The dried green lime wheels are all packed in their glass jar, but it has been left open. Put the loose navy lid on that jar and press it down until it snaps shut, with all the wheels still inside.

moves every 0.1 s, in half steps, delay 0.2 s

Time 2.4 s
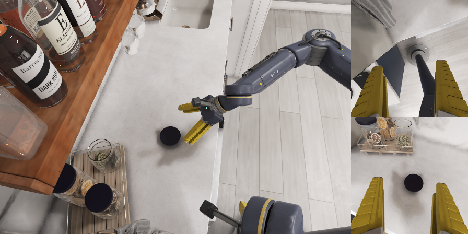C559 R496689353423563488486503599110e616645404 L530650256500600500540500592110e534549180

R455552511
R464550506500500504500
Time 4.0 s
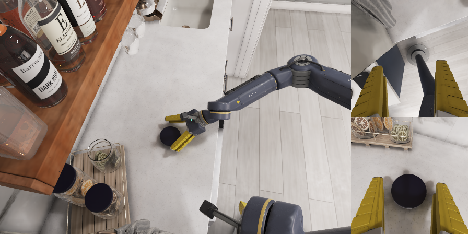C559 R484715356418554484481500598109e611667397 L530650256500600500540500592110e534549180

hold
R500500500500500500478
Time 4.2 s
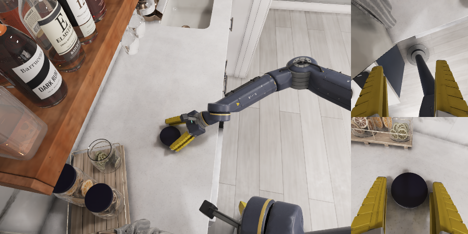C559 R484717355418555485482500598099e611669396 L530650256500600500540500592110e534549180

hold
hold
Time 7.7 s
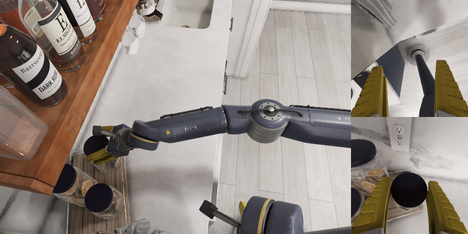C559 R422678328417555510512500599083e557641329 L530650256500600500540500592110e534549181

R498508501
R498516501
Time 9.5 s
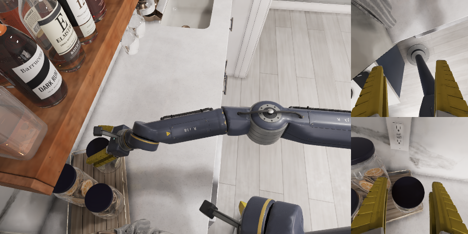C559 R422679329416554511513500599097e557642329 L530650256500600500540500592110e534549180

R501500502500500500500
R499500498500500500460
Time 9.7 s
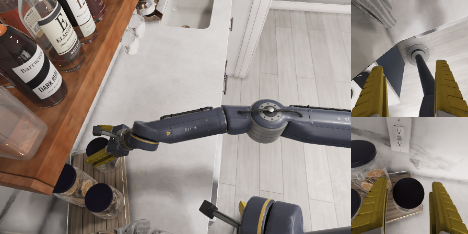C559 R421678328416553511513500599097e557641330 L530650256500600500540500592110e534549180

R499500498500500500460
R501500502500500500460
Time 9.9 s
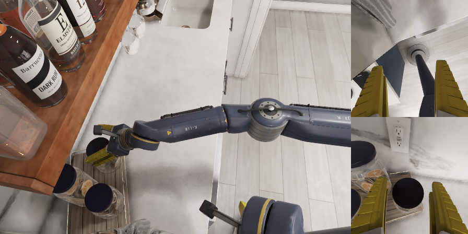C559 R422678329416553511513500599097e557641330 L530650256500600500540500592110e534549180

hold
hold
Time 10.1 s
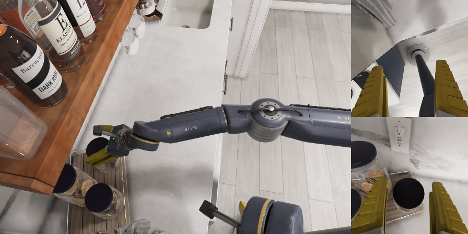C559 R422678329416553511513500599097e557641330 L530650256500600500540500592110e534549180

R500500500500500500460
R500500500500500500460
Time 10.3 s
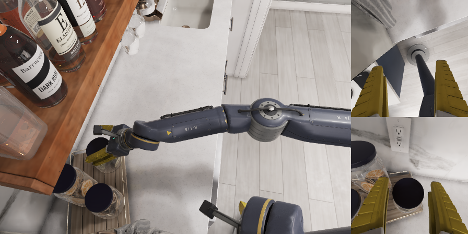C559 R422678329416553511513500599088e557641330 L530650256500600500540500592110e534549180

R500500500500500500460
hold
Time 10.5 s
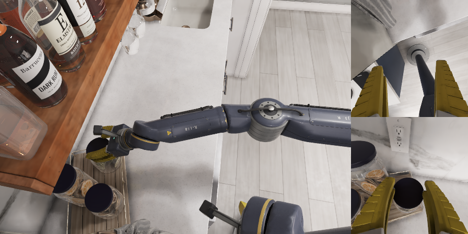C559 R422678329416553511513500599062e557641330 L530650256500600500540500592110e534549180

hold
hold
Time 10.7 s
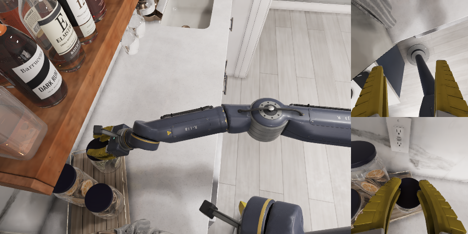C559 R422678329416553511513500599035e557641330 L530650256500600500540500592110e534549180

hold
hold
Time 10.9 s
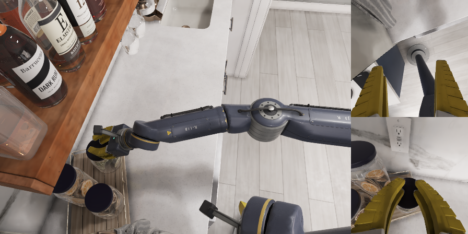C559 R422678329416553511513500599023e557641330 L530650256500600500540500592110e534549180

hold
R497502499
R496508500
R496510500
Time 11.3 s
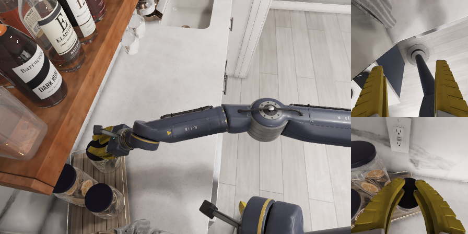C559 R422678329416553511513500599023e557641330 L530650256500600500540500592110e534549180

R498510501
R500510500
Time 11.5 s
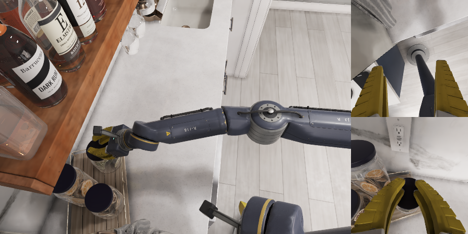C559 R421679329416553511513500599023e557642328 L530650256500600500540500592110e534549180

R500514500
R500520500
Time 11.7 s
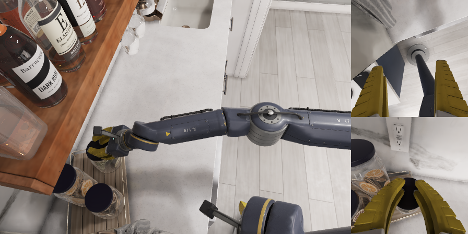C559 R421679329416553510513500599023e557642327 L530650256500600500540500592110e534549180

R500524500
R500528500
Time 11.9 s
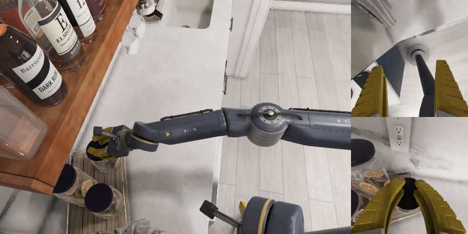C559 R421679329416553511513500599023e557643327 L530650256500600500540500592110e534549180

R500534500
R500536500
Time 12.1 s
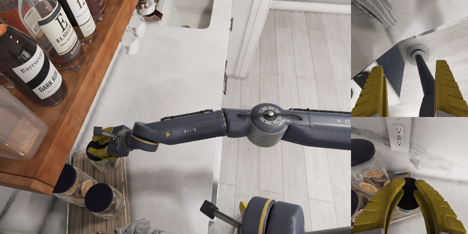C559 R421680329415552511512500599023e557643327 L531650256500600500540500592110e534549180

R502542499
R498502501500500500500
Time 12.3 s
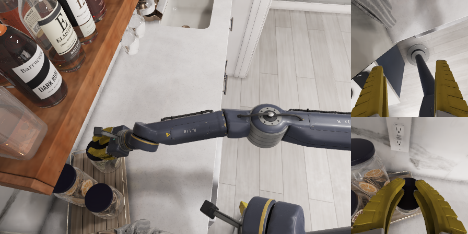C559 R421680329415552511512500599023e556643326 L531650256500600500540500592110e534549180

R500502500499500498500
hold
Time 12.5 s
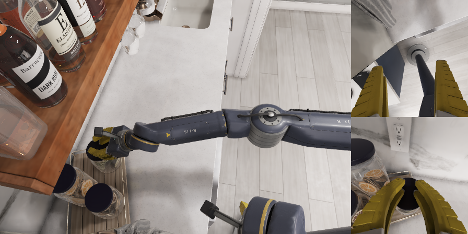C559 R421680329415552511512500599023e556643326 L531650256500600500540500592110e534549180

hold
hold
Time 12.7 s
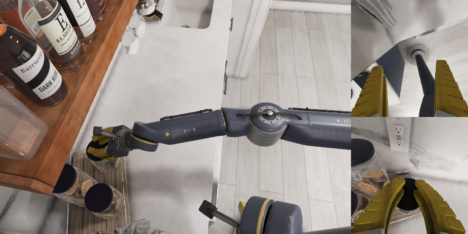C559 R421680329415552511512500599023e557643327 L530650256500600500540500592110e534549180

hold
R516492498499500498535
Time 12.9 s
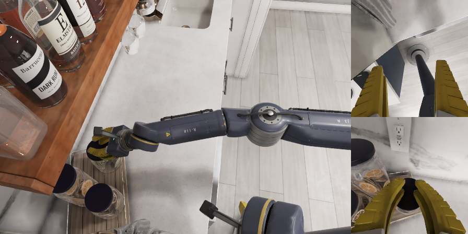C559 R421680329415552511512500599023e557643327 L530650256500600500540500592110e534549180

R535482495499500498540
R554470496499500498540
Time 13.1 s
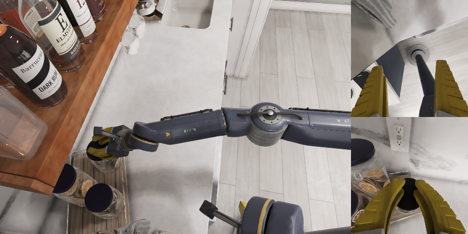C559 R421679329416553511512500599024e557643327 L530650256500600500540500592110e534549180

R565462492500500500540
R572456491500500500540
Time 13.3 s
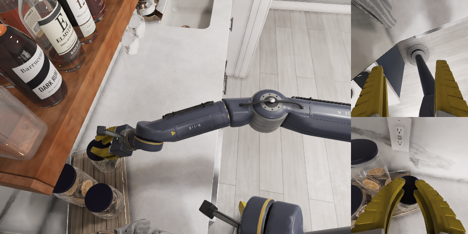C559 R426677328416553511513500599025e559640337 L530650256500600500540500592110e534550180

R576458492499500498540
R567462491499500498540
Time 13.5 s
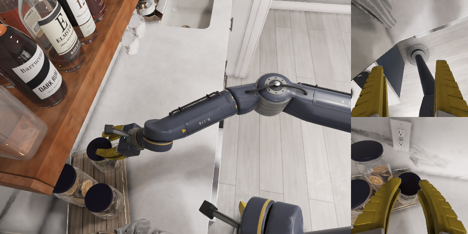C559 R433673327416553511513500599049e563636348 L530650256500600500540500592110e534550180

R553470492499498498540
R533480496499498498540
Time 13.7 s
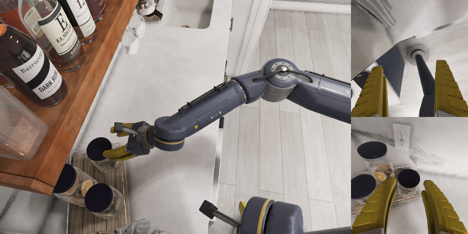C559 R441668326416553511513500599064e567630357 L530650256500600500540500592110e534550180

R513492499500500500540
R503498501500500500536
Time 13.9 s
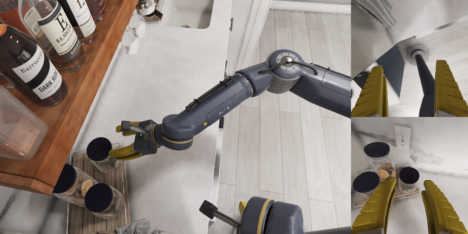C559 R446665325416553511512500599069e570627362 L530650256500600500540500592110e534550180

hold
hold
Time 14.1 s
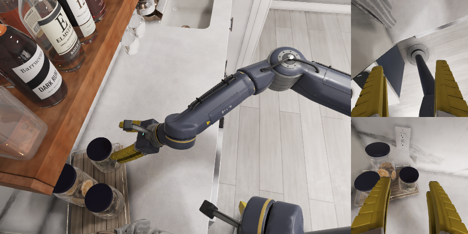C559 R447665325416553511513500599087e570626363 L530650256500600500540500592110e534549180

hold
hold
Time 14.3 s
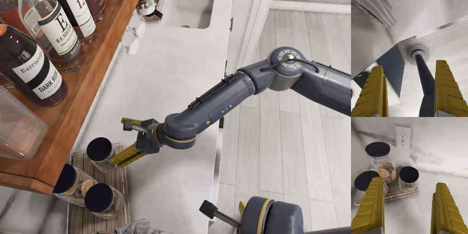C559 R447665325416553511512500599110e571626363 L530650256500600500540500592110e534549180

hold
hold
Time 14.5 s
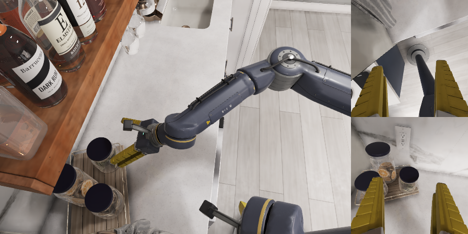C559 R447665325416553511512500599110e571626363 L530650256500600500540500592110e534549180

hold
hold
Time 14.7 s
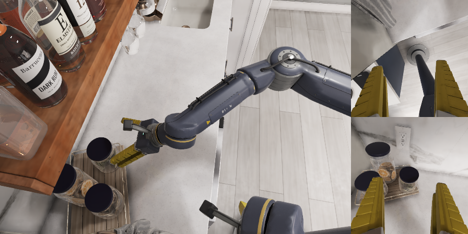C559 R447665325416553511512500599110e571626363 L530650256500600500540500592110e534549180

hold
hold
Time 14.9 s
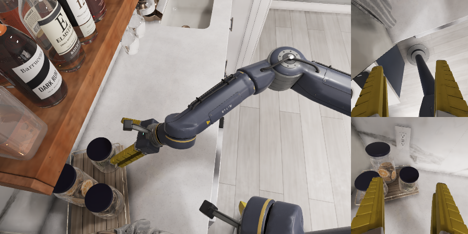C559 R447665325416553511512500599110e571626363 L530650256500600500540500592110e534549180

hold
hold
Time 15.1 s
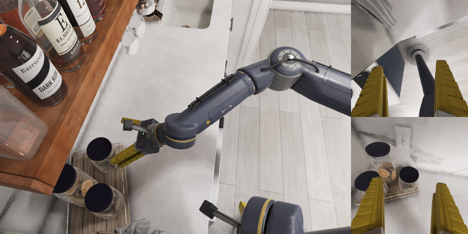C559 R447665325416553511512500599110e571626363 L530650256500600500540500592110e534549180

done
